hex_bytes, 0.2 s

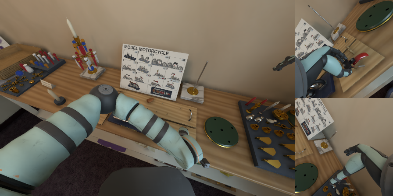R 442 214 253, 0 100 0, -3 0 100, 81, tips 13 -10 103, 18 89 104, 3 90 105. L 155 515 160, 0 100 0, -33 0 -94, 28, tips 13 -19 104, 20 -60 105, 6 -59 105. Base. Head -2 44. Camera 1363, 0 78 62, 100 0 0

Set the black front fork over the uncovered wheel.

8008008008008008000008008008008008008008008008007EB7FE713800800800D5C800800800800800800800800800800800800800800
